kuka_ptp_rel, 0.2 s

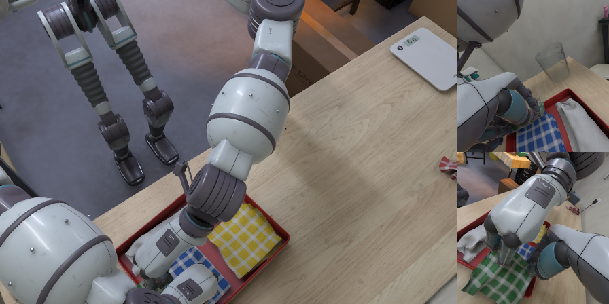R joints 118 28 -97 47 124 -80 -83, 908 -216 948, 1 -13 -99, -13 98 -13, 0, tips 21 47 154, 30 63 155, 5 59 153. L joints 112 11 -90 67 110 -47 -36, 819 -232 949, 2 -14 -99, -14 98 -14, 0, tips 19 -51 153, 33 -64 155, 3 -61 155. Torso joints 430. Base. Camera 1067 -233 1790, -41 29 -87, 58 81 0

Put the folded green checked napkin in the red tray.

R: PTP_REL {A1 0.00, A2 -0.41, A3 -0.44, A4 0.62, A5 -0.91, A6 0.73, A7 0.87}
L: PTP_REL {A1 -0.88, A2 1.18, A3 0.54, A4 1.09, A5 -0.03, A6 0.86, A7 -0.74}
